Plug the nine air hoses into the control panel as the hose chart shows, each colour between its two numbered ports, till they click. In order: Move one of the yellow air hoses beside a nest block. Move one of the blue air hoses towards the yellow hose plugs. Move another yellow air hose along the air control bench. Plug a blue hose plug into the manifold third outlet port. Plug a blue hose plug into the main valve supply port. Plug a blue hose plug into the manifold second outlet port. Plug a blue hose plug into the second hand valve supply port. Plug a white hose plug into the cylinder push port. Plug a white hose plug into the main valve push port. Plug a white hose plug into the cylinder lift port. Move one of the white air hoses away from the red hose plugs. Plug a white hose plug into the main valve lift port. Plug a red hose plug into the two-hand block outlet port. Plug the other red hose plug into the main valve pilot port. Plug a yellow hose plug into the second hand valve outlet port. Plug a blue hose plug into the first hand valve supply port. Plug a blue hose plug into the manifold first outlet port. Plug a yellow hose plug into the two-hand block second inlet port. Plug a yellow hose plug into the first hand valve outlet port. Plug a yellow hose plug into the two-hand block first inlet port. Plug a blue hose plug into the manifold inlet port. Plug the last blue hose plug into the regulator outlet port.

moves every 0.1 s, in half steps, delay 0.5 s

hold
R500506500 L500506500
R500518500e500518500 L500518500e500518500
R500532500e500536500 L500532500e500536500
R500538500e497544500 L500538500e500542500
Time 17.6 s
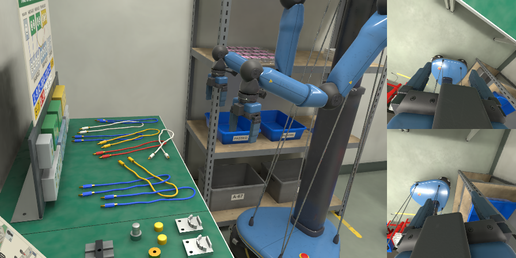C523 R535617609500600500444500583094e610583616 L553612502500600500443500582094e628574518

R500530500e500536500 L500530500e500534500
R500516500e500520500 L500516500e500520500
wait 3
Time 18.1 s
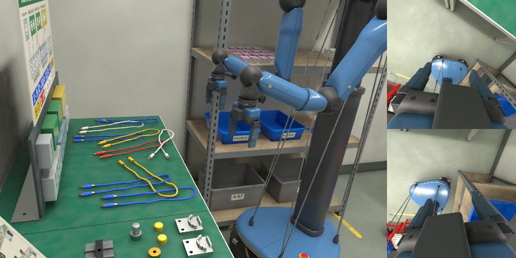C523 R535623609500600500444500583094e611587616 L553617502500600500443500583094e628578518

hold
R503498495497494502500 L516500488498506504495
R507496487495488507500 L533498471495512507485
R512492480493482511500 L555498454493520511500
R517490474492476512500 L572496443493526513475
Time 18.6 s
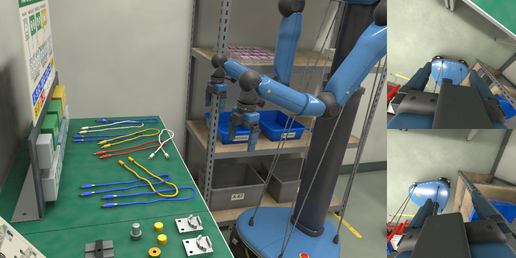C523 R535626609500600500444500583094e610592616 L553620502500600500443500583094e628582518

R515488470489474512500 L580498437492526516500
R506490472487472513500 L577498436492526516479
R496490473484472512500 L574498439492528516500
R487492474486472511480 L574498439494528515490
R477490477486472511500 L574498439495526517500
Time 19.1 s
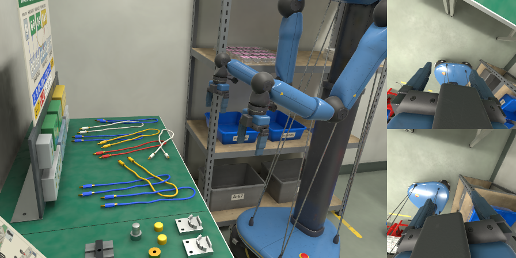C523 R537625605495600495435500576094e614592617 L561620494493600497454500589087e636586518

R469490476485474510460 L574498439495526517490
R461490477483474508460 L575498437497528515500
R454490478483472508460 L575496437498528517490
R445490480485472507465 L574498439498526517500
R442490482484474505470 L570498440500526516495
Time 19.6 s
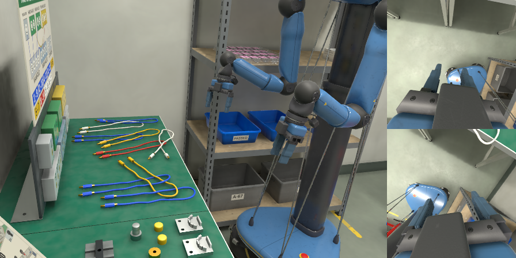C523 R536622598487597481417500556094e619591617 L583619477476597495478499598049e657591520

R453492486485480504500 L557500452499522511500
R468494489492486503500 L539498466499514508500
R485496497497494502500 L520500484501508504500
R497498500 L506500495
hold
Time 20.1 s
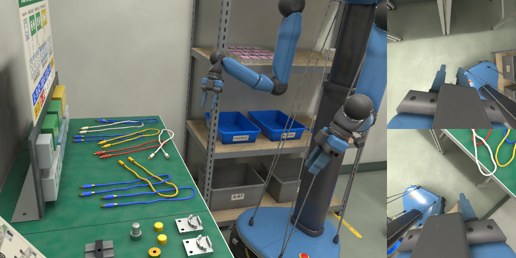C523 R524619592487592462405500532032e608592616 L603618460459591502504500600024e665592523

hold
hold
B502500499
B505499498
B509498497
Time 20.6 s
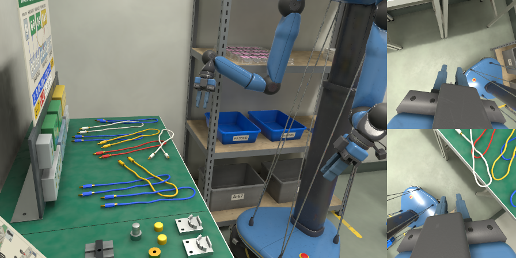C523 R518618590489589456403500524024e600592616 L611618453454589506514500599023e665592520

B512497495
L497500500 B516496493
B519496492
B522495492
B525494490
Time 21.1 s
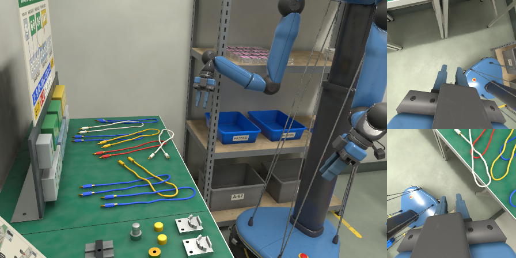C523 R517618590489589456403500525024e599592616 L609618453455589506514500599023e664592519

B528494489
B530494488
B532492487
B535492486
B537492485
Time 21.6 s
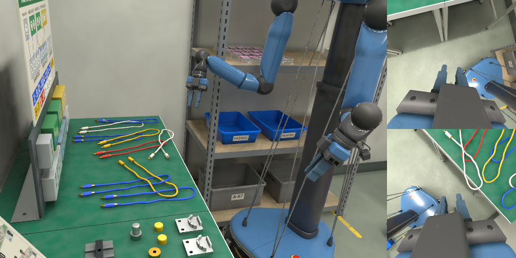C523 R507618590487589456404500527024e591592614 L595618451455589508517500599023e654592516

B538491484
B539490484
B541491484
B541491483
B542490483
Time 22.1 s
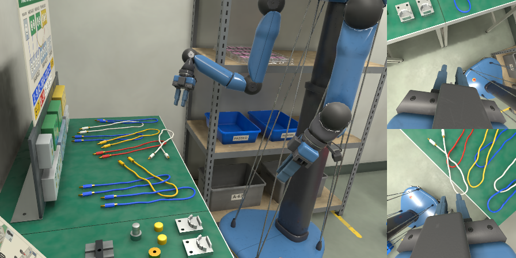C523 R491618591485589457405500532024e576592611 L572618447455589510522500598023e634592510

B542490483
B542490483
B541491483
B540491484
B539491484
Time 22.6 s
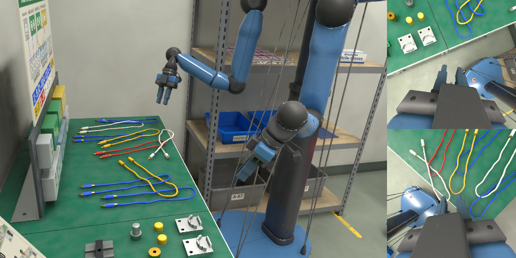C523 R470618593483589458408500538024e557592607 L542618445456589513528500596023e608592503

B538491485
B536492486
B534492486
B532493487
B529493488
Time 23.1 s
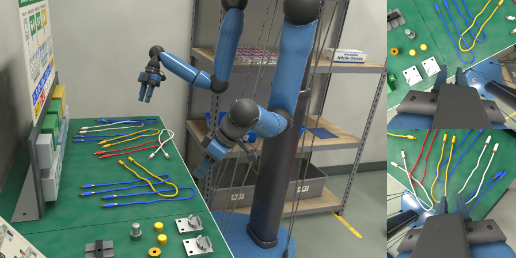C523 R449618597480589459410500544024e537592606 L511618444457589516534500594023e581592498

B527494489
B524495490
B521496492
B517496493
B514496494
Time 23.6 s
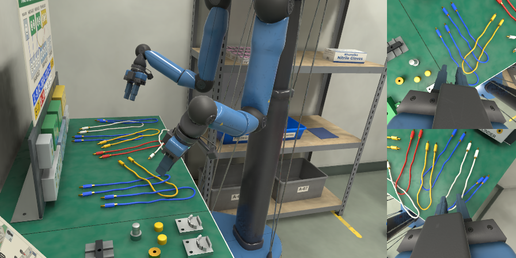C523 R432618601478589460413500549024e519592605 L485618445458589518539500592023e557592495

B511497495
B508499497
B504500499
hold
hold
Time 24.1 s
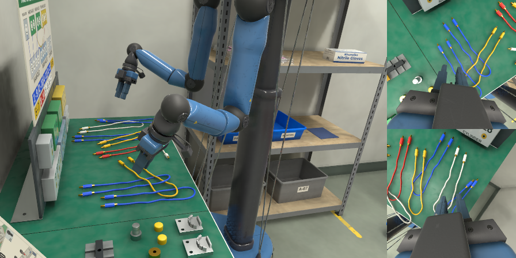C523 R421618604477589461414500552024e508592605 L469618447459589519542500591023e542592494

hold
hold
hold
hold
hold
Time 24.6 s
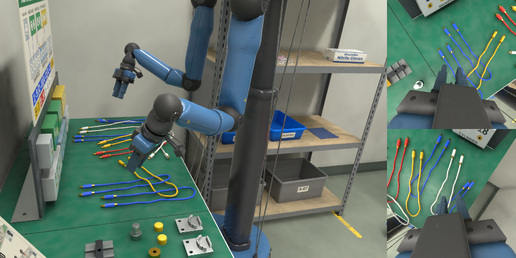C523 R419618605476589461415500552024e505592605 L466618447459589520543500590023e538592494

hold
hold
hold
hold
hold
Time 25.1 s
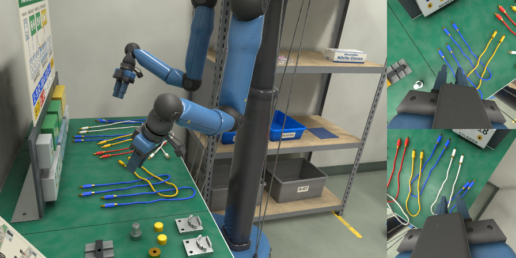C523 R419618605476589461415500552024e505592605 L466618447459589520543500590023e538592494

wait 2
R500492500e500492500 L500492500e500492500
R500478500e500478500 L500478500e500478500
R500462500e500464500 L500462500e500464500
R500452500e498458501 L500452500e499458498
R501446502e496458501 L500446500e498458497
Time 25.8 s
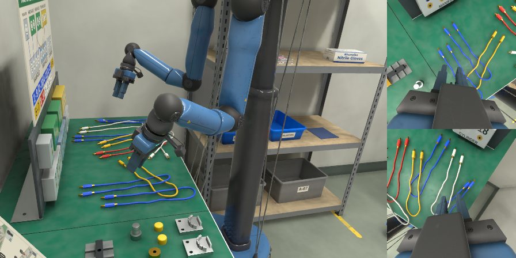C523 R419618605476589461415500552024e505592605 L466618447459589520543500590023e538592494

R501454502e498460501 L501454502e499460498
R500460500e500460500 L500460500e500460500
R502462499e502460499 L500462500e500460500
R500462500e500460500 L500460500e500460500
R500462500e500460500 L502462499e501460502
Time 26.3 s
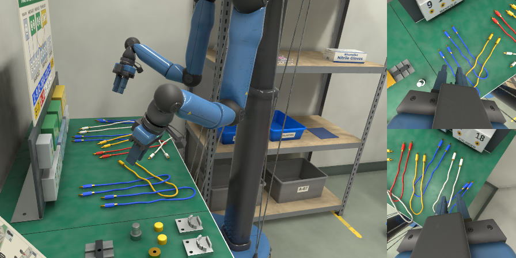C523 R419610605476589461415500552024e504585605 L466610447459589520543500590023e538585494

R500468500e504460499 L502470499e502460503
R500484500e504472499 L500484500e502472503
hold
hold
R500498500
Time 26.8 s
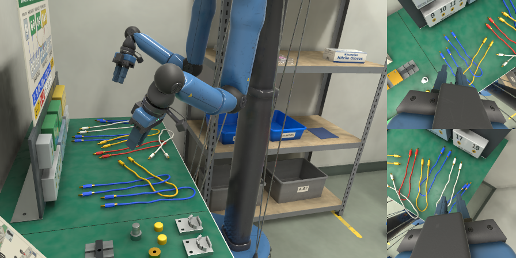C523 R419599605476589461415500552024e504574605 L466598447459589520543500590023e538574494

hold
hold
L505502503499494498500
L509508505499488496500
L516516510497478492500
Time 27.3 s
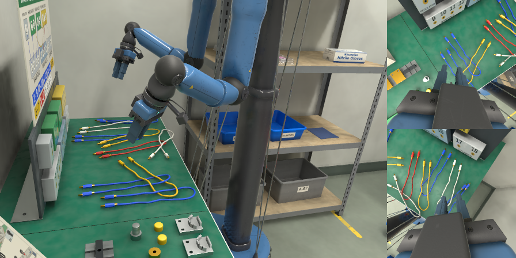C523 R419595605476589461415500552024e505568605 L466595447459589520543500590023e538568494

L523522513496470488500
L524526514497466487500
L524526514497466487500
L524526514497466487500
L526526513499466486500
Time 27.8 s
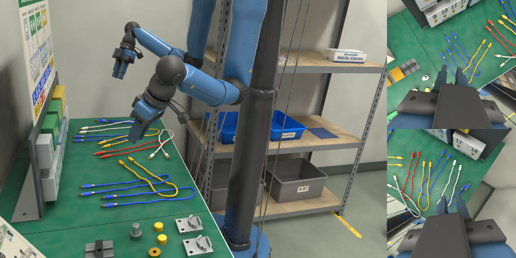C523 R419594605476589461415500552024e505568605 L467595447459590517539500592023e539568495

L526526513499466486500
L524526514500466487500
L525526516503466488500
L525528516503464490500
L525528516502464493500
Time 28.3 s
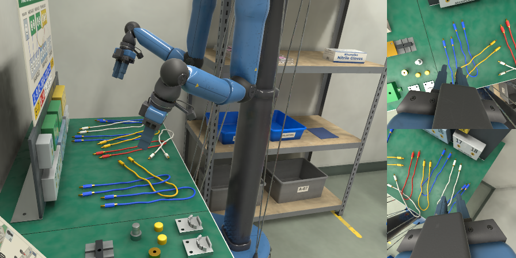C523 R419594605476589461415500552024e505568605 L473602451467594503509500600023e547568504

L527528514501464494503
L527528514500464497500
L527528514500464500505
L525528516500464503500
L526528517498464504500
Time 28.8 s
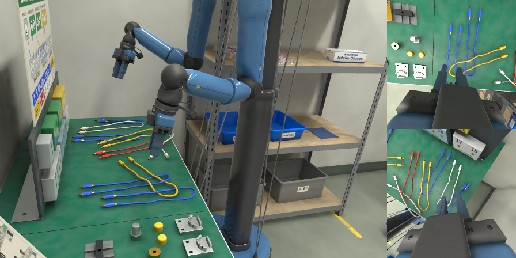C523 R419594605476589461415500552024e505568605 L480610455479598495475500597023e553567508

L528528516498464504500
L527528514497464502504
L525528516495464504500
L525528516495464504500
L524524514497466502500
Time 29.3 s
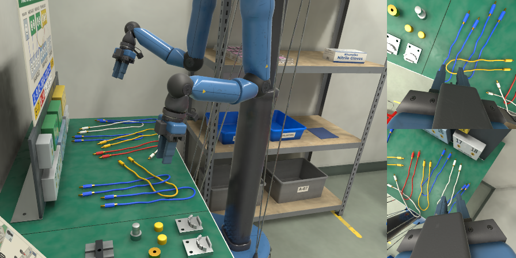C523 R419594605476589461415500552024e505568605 L487618459484598489443500582028e561566513

L522522511497470502500
L513516507498480501500
L505510503
L501504502500498500500
hold
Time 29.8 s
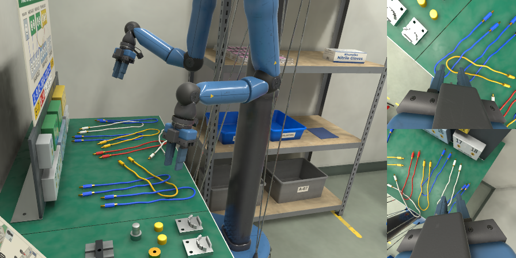C523 R419594605476589461415500552024e505568605 L495626464486597480418500558032e571562517

L500500500
hold
L500500500500500500485
L502510499500498500500
L500526497500494500500
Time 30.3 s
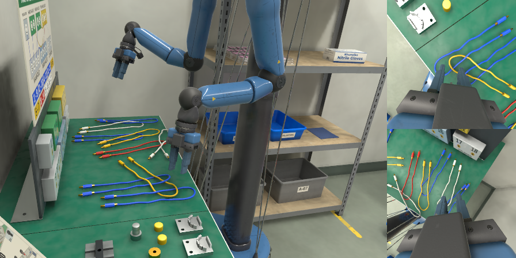C523 R419594605476589461415500552024e505568605 L498630465489597477410500544032e574561517

L502550496500486500500
L502570493500482500500
L501566492500484500500
L499548493500490500500
L498536494
L501528494
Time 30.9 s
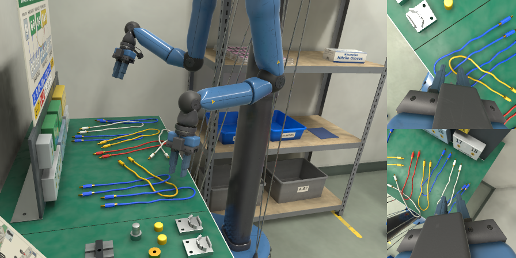C523 R419594605476589461415500552024e505568605 L498634465490597476409500541023e573562516

L501516494
L499506498
hold
L501500502500500500482
hold
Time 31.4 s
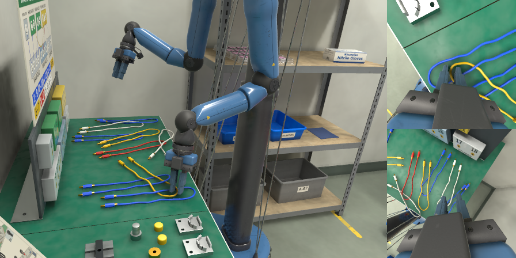C523 R419594605476589461415500552024e505568605 L498649463492597476405500531017e568564514

hold
L500500500
hold
hold
hold
L502494499
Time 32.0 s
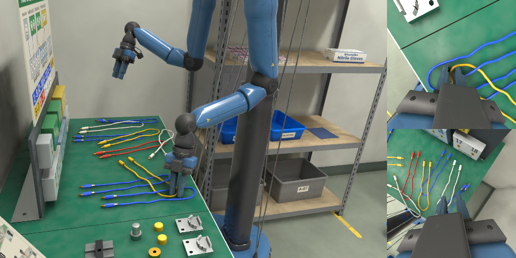C523 R419594605476589461415500552024e505568605 L498651463492597475405500531017e567564514

L502486499
L500476497503500498500
L499466493509502493500
L499448486514502486500
L500428477521504481500
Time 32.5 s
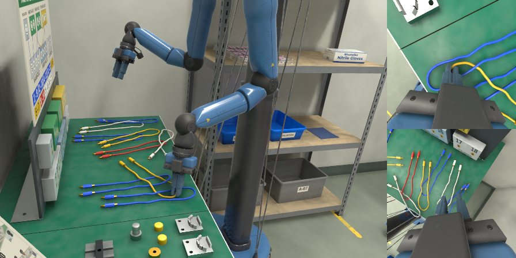C523 R419594605476589461415500552024e505568605 L498650463492597475405500531005e567564514

L500412474519504482500
L500406474514504486500
L502404473507508492500
L502404470498510501500
L499404467491510507500
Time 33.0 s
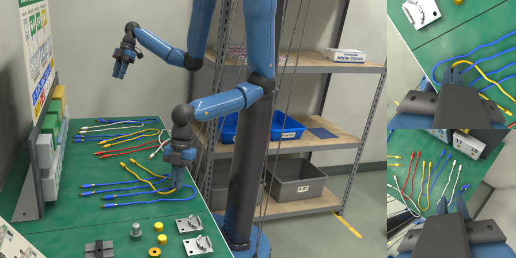C523 R419594605476589461415500552024e505568605 L498640460499599484406504533005e565565514

L498404466487512510500
L497406464484516512500
L495408461483518514500
L493406459484518515500
L493406459482518516500
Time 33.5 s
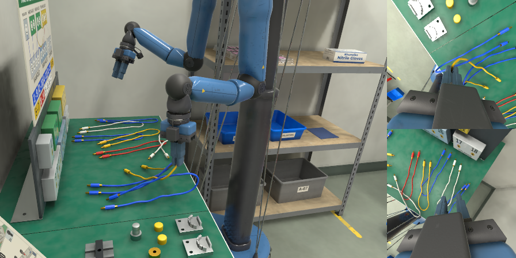C523 R419594605476589461415500552024e505568605 L498614453503599490409507540005e556567511

L497422467486514514500
L499444476490510510500
L499468486495506507500
L499488496
hold
